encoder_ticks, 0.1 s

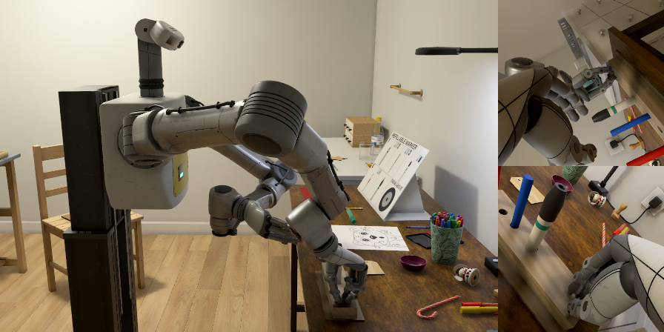R joints 92 66 -118 117 -146 34 -94, 543 -235 50, 0 0 -100, 94 35 0, 7, tips 16 35 134, 26 59 136, 7 57 135, -11 43 71. L joints 53 22 -104 128 -39 -90 12, 439 -79 150, 97 8 -21, -8 100 -1, 42, tips 14 -22 134, 25 -80 135, 6 -80 135, -11 -80 131. Torso joints 674. Base. Camera 368 -1306 622, -4 97 -23, 100 4 -1
3097,2798,706,3382,389,2433,981,7,16,35,134,26,59,136,7,57,135,-11,43,71,2655,2295,859,3499,1599,1019,2188,42,14,-22,134,25,-80,135,6,-80,135,-11,-80,131,674,0,0,2048

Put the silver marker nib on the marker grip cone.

3094,2799,707,3383,387,2434,983,0,16,40,133,25,58,135,7,54,134,-11,44,71,2655,2295,860,3499,1600,1019,2188,42,14,-22,134,25,-80,136,6,-79,136,-11,-80,131,673,0,0,2048
